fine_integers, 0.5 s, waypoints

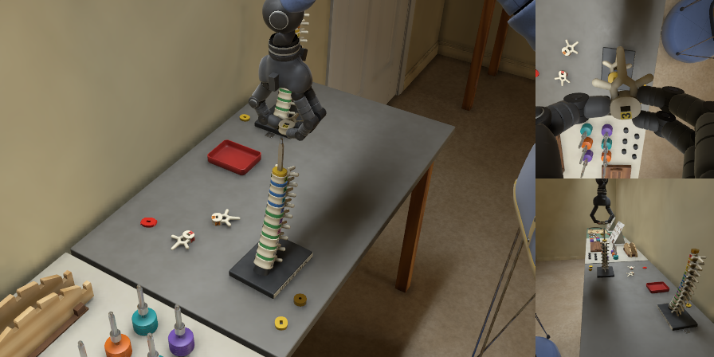R 680 -66 384, -4 -1 -100, -90 43 3, 24, tips 0 -26 158, 15 22 160, -15 20 159. Base. Camera 597 1093 1183, 8 -78 -62, -99 -11 0
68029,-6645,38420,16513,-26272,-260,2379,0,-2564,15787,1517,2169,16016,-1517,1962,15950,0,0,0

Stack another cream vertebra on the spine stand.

68882,-3336,37820,13828,-27860,-368,925,0,-1945,15546,1517,1569,15734,-1517,1409,15713,7,7,-1
